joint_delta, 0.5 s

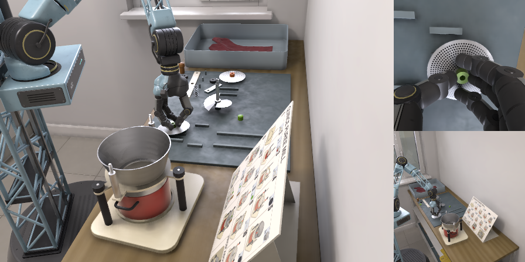R joints -44 55 -64 134 73 43 126, 498 -106 45, -3 -11 -99, -94 35 -1, 15, tips 0 -15 174, 30 3 176, 0 23 179, -30 3 176. Torso joints 485. Base. Camera 494 -1171 711, 6 83 -56, 99 -12 -7

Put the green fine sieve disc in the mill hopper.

R495448410498392545506485t500508497i500500500m500486496r500500500 B500500500
